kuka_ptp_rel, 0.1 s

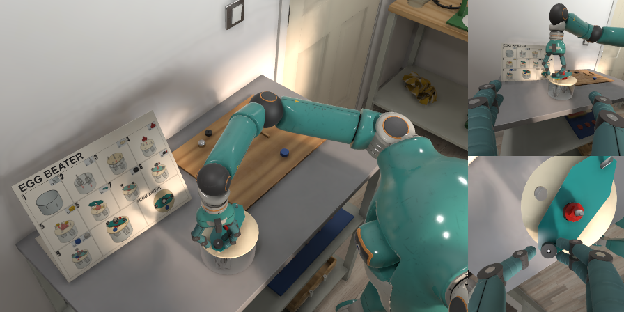R joints 106 47 -69 86 -83 96 58, 523 -88 142, 0 0 -100, -100 -9 0, 29, tips 0 -23 145, 12 23 146, -12 23 146. L joints 24 41 18 117 -69 66 -135, 453 196 197, 36 -93 -7, -93 -37 0, 126, tips 0 75 145, 12 -74 147, -12 -74 147. Torso joints 448. Base. Camera 574 609 1170, -9 -69 -72, -99 14 0

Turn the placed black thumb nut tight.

R: PTP_REL {A1 -0.24, A2 -0.24, A3 0.42, A4 -0.05, A5 -0.26, A6 0.28, A7 -11.54}
